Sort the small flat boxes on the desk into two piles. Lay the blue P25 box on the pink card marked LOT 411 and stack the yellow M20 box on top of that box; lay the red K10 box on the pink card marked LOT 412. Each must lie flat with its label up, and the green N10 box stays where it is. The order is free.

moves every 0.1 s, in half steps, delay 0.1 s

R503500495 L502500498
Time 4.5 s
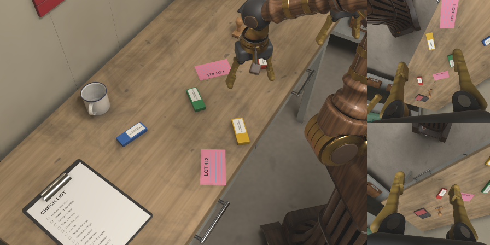C552 R604711491500600500402500481100e678651474 L533703442501600499402500481100e589612401

L487504498500504500500
L465514498500510502495
L435528501498518502500
L407542502496528503491
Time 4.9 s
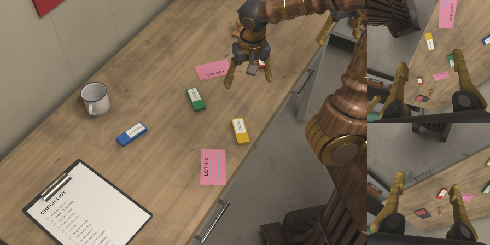C552 R604711491500600500402500481100e678651474 L528705443500600499401500485100e584612402

L387552504497536505500
L377556503497540505496
L372558502497542507500
L370558502495542507496e369550566
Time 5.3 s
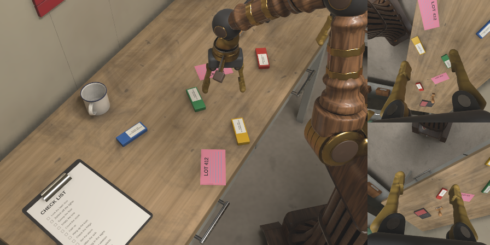C552 R604711491500600500402500481100e678651474 L510713444498600496400499506087e563614408

L368560503495542507500e373560565
L369560505495542505496
L369560505495542505500
L368560503495544505497
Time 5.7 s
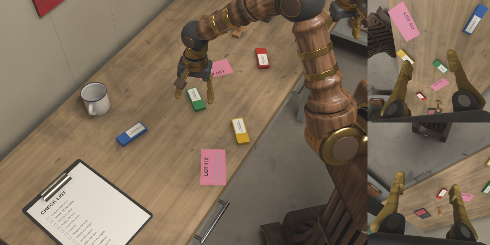C552 R604711491500600500402500481100e678651474 L489723446495600494404497529079e544621414

L370560502493544505500
L370560502493544505496
L373560504493542505500
L373562504495542505496
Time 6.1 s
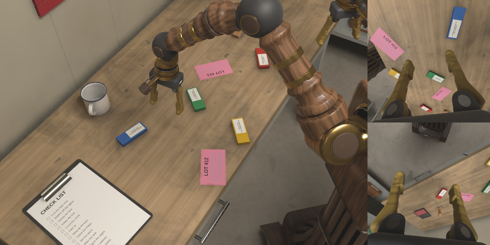C552 R604711491500600500402500481100e678651474 L468733447492599491414498551072e526634416

L377566503495542505500
L381570503494542503500
L396570500492538503500
L416570498494532503500
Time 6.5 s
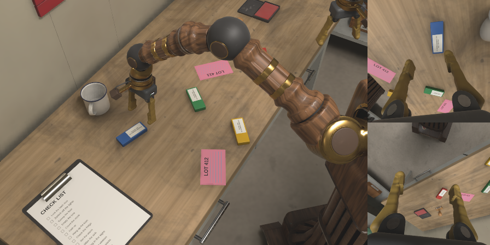C552 R604711491500600500402500481100e679651474 L449745448489599489428500569068e512651418

L444562496496522503500
L471552495498514502500
L489536496
hold
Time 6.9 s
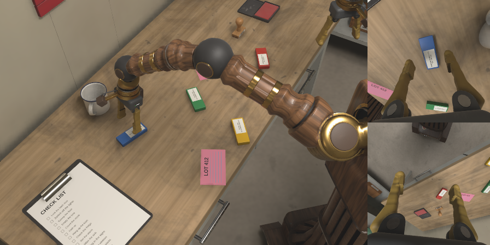C552 R604711491500600500402500481100e678651474 L442754448488599488435501576068e507663419

hold
hold
hold
hold
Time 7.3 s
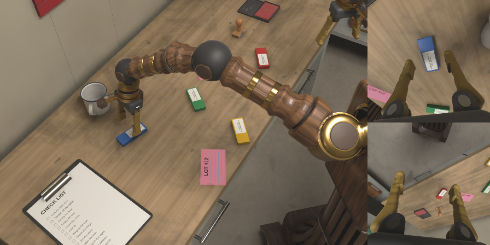C552 R604711491500600500402500481100e678651474 L441755448487599489436501576068e507663419

hold
hold
L505496495
L505494495
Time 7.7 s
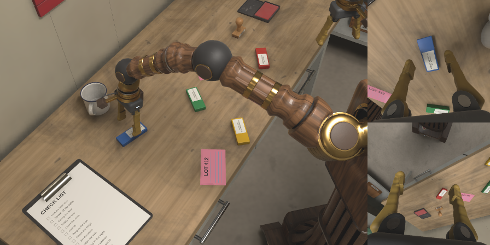C552 R604711491500600500402500481100e678651474 L441755448487599489436501576068e507663419

hold
hold
hold
L503500495
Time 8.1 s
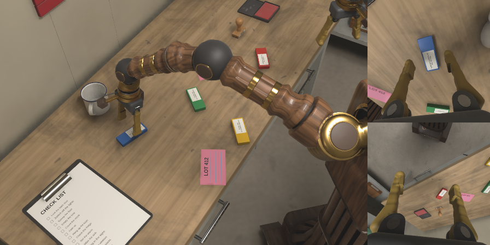C552 R604711491500600500402500481100e678651474 L442755448487599489436501576068e507663419

L503518495500500502500
L503536495
L503548495
L503546495
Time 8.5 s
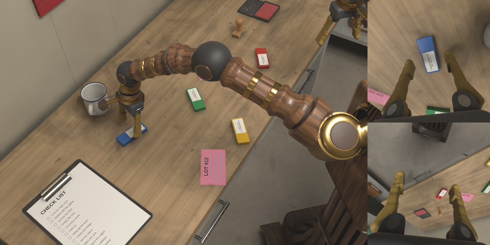C552 R604711491500600500402500481100e678651474 L442760448487598489436500576068e506666420

L503536495
L503526495500500502460
L503516495500500502460
L503508495500500502460
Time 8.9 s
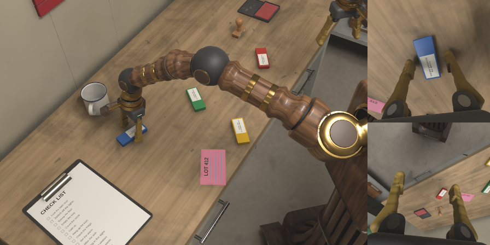C552 R604711491500600500402500481100e678651474 L442765448486598489436500576053e506669421

L503502495500500500460
L503500495500500500490
L503500493500500500490
L503500493502500500490
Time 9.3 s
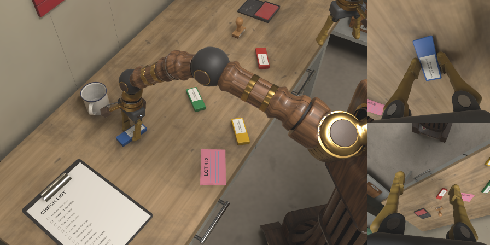C552 R604711491500600500402500481100e678651474 L442766448486598489436500576038e506670421

hold
hold
hold
hold
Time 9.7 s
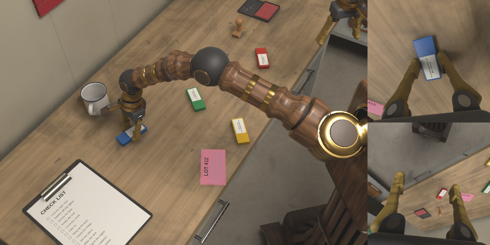C552 R604711491500600500402500481100e678651474 L442766448486598489435500576038e506670420

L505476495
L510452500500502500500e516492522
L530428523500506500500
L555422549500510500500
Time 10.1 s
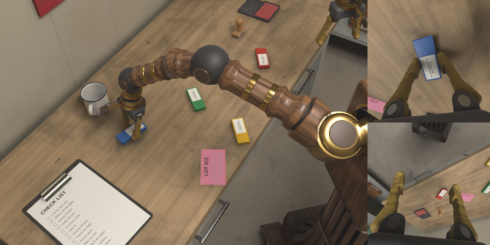C552 R603711491500600500402500481100e678651474 L443761449486599489436499577038e507665421

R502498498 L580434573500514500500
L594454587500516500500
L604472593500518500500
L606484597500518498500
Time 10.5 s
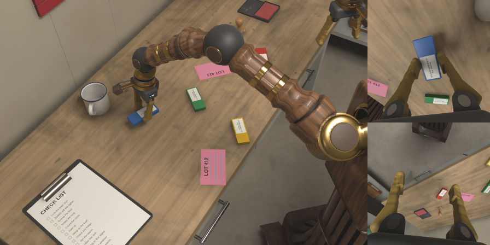C552 R603711491500600500402500481100e678651474 L456752462485598491443499582038e516655427

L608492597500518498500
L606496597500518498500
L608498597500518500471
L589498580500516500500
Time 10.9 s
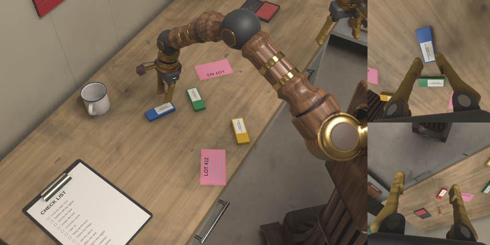C552 R603711491500600500402500481100e678651474 L473752479485598492451500587024e526653435

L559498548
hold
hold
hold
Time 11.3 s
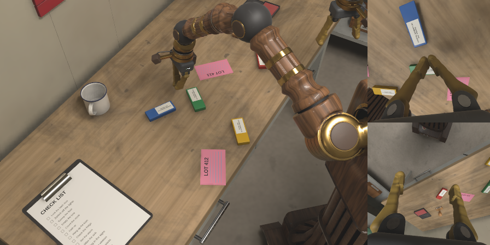C552 R603711491500600500402500481100e678651474 L480752485484598492455500589000e531653439

R504500497 L489498482503500495517
L472496468505498491540
L451498450509496484540
L437498440511496480540
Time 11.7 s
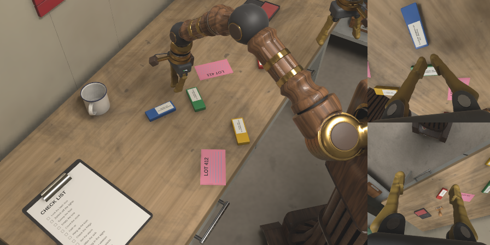C552 R604711491500600500402500481100e679651474 L477752482489599494455500589028e526653435

L434502438511496480538
L441508443509498482500
L460514456506498489500
R501498496 L477518472
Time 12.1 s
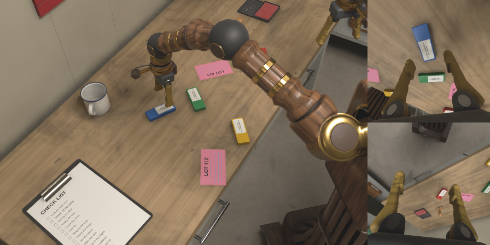C552 R604711491500600500402500481100e679651474 L467753474499600499453500588066e515657426

L489514484
hold
hold
L503498495
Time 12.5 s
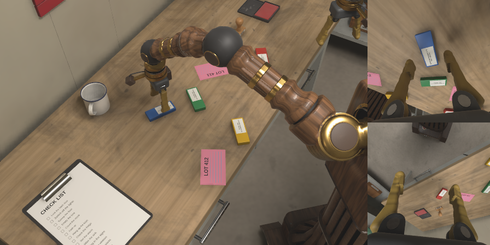C552 R604711491500600500402500481100e679651474 L465755472500600500453500588066e513658425

hold
hold
L501518496
L501538496
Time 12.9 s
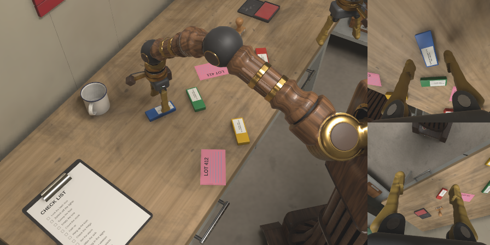C552 R604711491500600500402500481100e679651474 L465756472500600500453500588066e513659425

L501552496
L501550496
L501538496502500502500
L501526496502500502460
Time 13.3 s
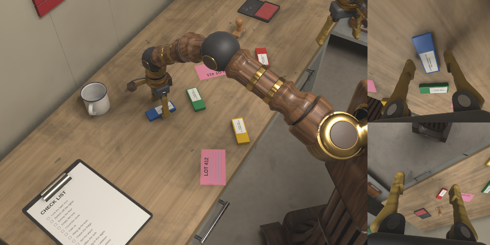C552 R604711491500600500402500481100e679651474 L465764472500600500453500588066e512664427

L501516494502500502460
L501508496500500500460
L503502495500500500460
L503500495500500500490
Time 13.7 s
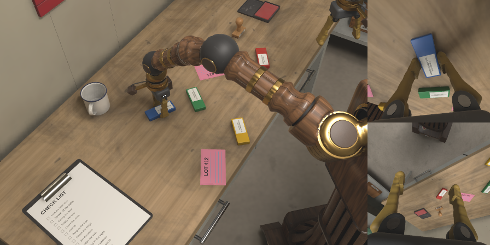C552 R604711491500600500402500481100e679651474 L465766472500600500453500588039e511665427

L503500495500500500490
L503500495500500500490
hold
hold
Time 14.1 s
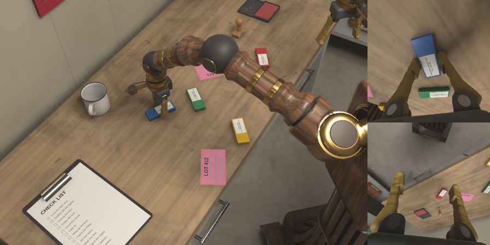C552 R604711491500600500402500481100e679651474 L465766472500600500453500588038e511666427

hold
hold
L503480495
L508458499
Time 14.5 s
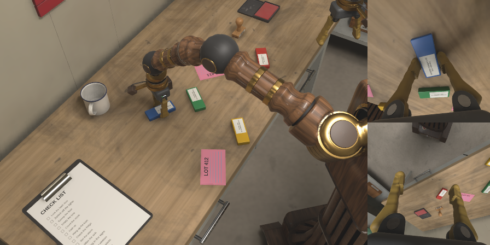C552 R604711491500600500402500481100e679651474 L465766472500600500453500588038e511665427

L525434516500504500500
L547424536500506500500
L569434559500510500500
L584452573498510500500
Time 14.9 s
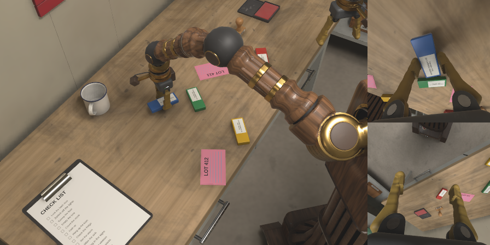C552 R604711491500600500402500481100e679651474 L471756478500600501455499589038e515658428

L593470581500512500500
L600482584500512500500
L602490586500514500500
L600494586500514500500
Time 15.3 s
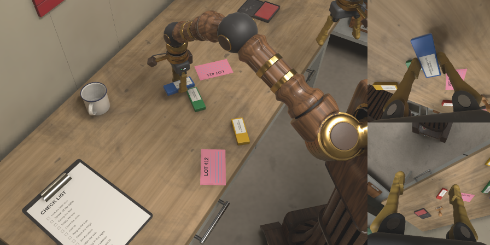C552 R604711491500600500402500481100e679651474 L486752491500600500462500592038e524655435

L600496586500514500500
L600498584500512500500
L600502582500512500500
L595506579500512500500
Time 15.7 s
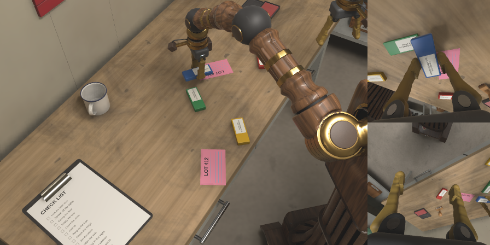C552 R604711491500600500402500481100e679651474 L502752506500600499468501595038e533658444

L585510568502510498500
L571512557502508498500
L549518536
L532522519
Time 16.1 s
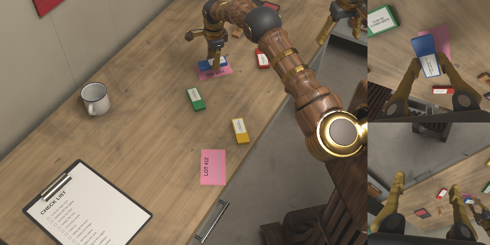C552 R604711491500600500402500481100e679651474 L513755517500600499473501596038e540665450

hold
L508508497
hold
hold
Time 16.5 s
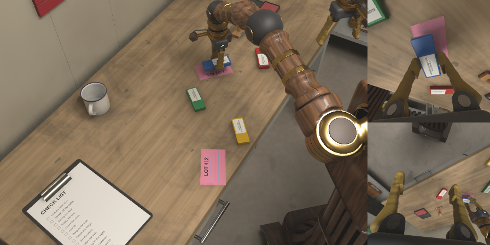C552 R604711491500600500402500481100e679651474 L515757518501600499473501596038e541667451

hold
L503512491500502502500
L501526492
L501536492
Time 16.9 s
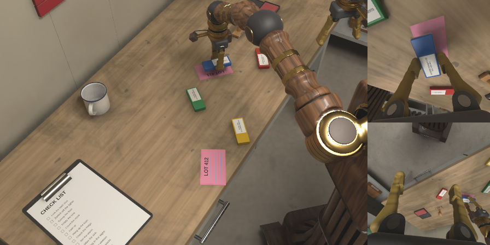C552 R604711491500600500402500481100e679651474 L515759518500600499474501597038e541668452

L501534494502500502500
L503526491
L503518491
L503510491
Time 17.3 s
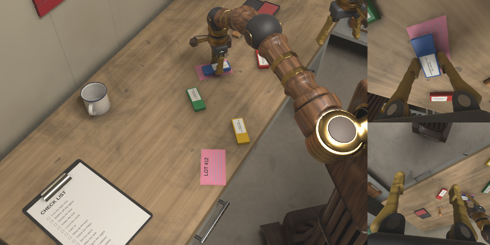C552 R604711491500600500402500481100e679651474 L515764518500600500474500597038e541671452

L503506491500500502519
hold
L503498491
L503496491500500500500
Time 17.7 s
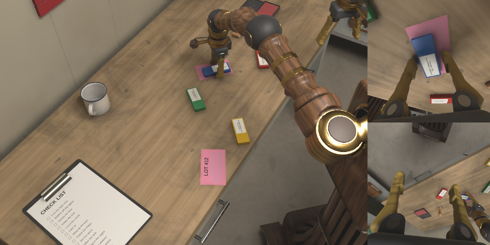C552 R604711491500600500402500481100e679651474 L515765518499600500474500597058e541672453

hold
hold
hold
L503474491
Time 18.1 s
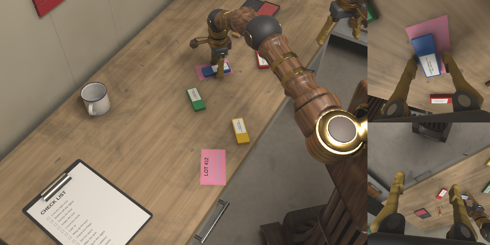C552 R604711491500600500402500481100e679651474 L515765518499600500474500597058e541672453

L507452493502496500500
L522430500504476499500e524496510
L544424507506452499503
L568434517510432498500
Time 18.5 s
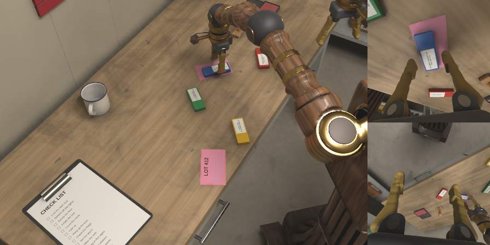C552 R604711491500600500402500481100e679651474 L517757519500600502464498593058e543665452

L585450522512420498505
L594468524511414496500
L598480527511412494500
L601490529511412492500
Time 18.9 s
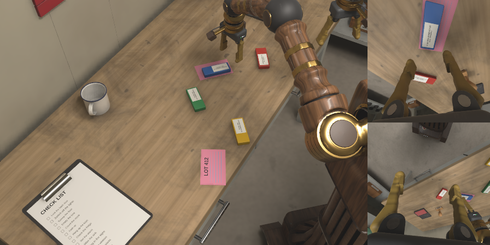C552 R604711491500600500402500481100e678651474 L531750524499600508427494568063e554657453

L603496529512414490500
L600500527512414490500
L596504526512418488503
L587508523510428488500
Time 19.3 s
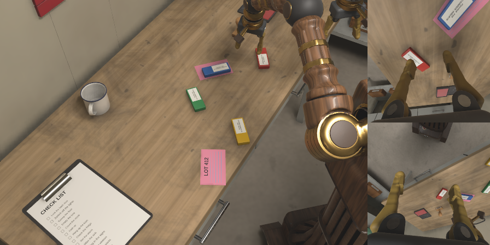C552 R604711491500600500402500481100e678651474 L547750529499599514403496526064e567656454

L574514519508440490500
L555520513505460493500
L536524506503478495500
hold
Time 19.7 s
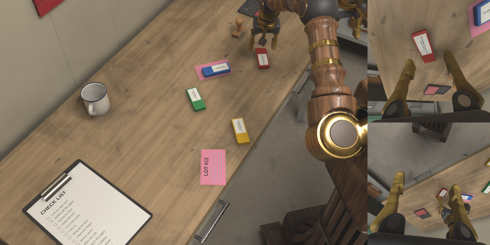C552 R604711491500600500402500481100e679651474 L557753532499599517400499499066e574659456

hold
L503502495
hold
hold
